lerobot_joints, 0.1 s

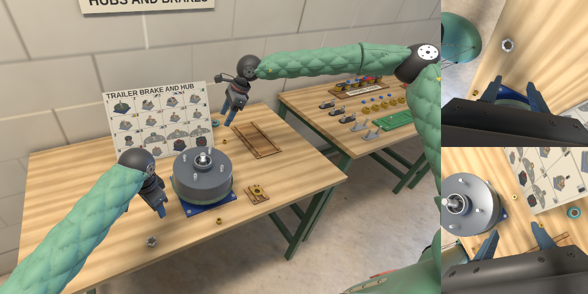R joints 123 19 -115 90 -52 60 -19, 810 101 220, 7 32 -94, 97 -22 0, 68. L joints 120 82 -110 127 102 -88 -23, 574 429 107, 6 -13 -99, 92 39 0, 53. Torso joints 495. Base. Camera 98 456 757, 68 -33 -66, -39 -92 6
{"right_j1.pos": 123.4, "right_j2.pos": 18.9, "right_j3.pos": -115.1, "right_j4.pos": 89.7, "right_j5.pos": -51.9, "right_j6.pos": 60.1, "right_j7.pos": -18.6, "right_grip.pos": 62, "left_j1.pos": 119.8, "left_j2.pos": 81.9, "left_j3.pos": -110.0, "left_j4.pos": 126.6, "left_j5.pos": 101.6, "left_j6.pos": -87.5, "left_j7.pos": -22.7, "left_grip.pos": 48, "t1.pos": 494.7, "forward.pos": 0.0, "left.pos": 0.0, "turn_left.pos": 0.0}

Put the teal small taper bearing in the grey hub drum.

{"right_j1.pos": 123.4, "right_j2.pos": 16.7, "right_j3.pos": -116.6, "right_j4.pos": 82.0, "right_j5.pos": -51.0, "right_j6.pos": 62.5, "right_j7.pos": -15.9, "right_grip.pos": 62, "left_j1.pos": 119.2, "left_j2.pos": 85.5, "left_j3.pos": -111.6, "left_j4.pos": 129.6, "left_j5.pos": 97.0, "left_j6.pos": -91.0, "left_j7.pos": -16.3, "left_grip.pos": 40, "t1.pos": 495.1, "forward.pos": -0.1, "left.pos": 0.0, "turn_left.pos": 0.0}
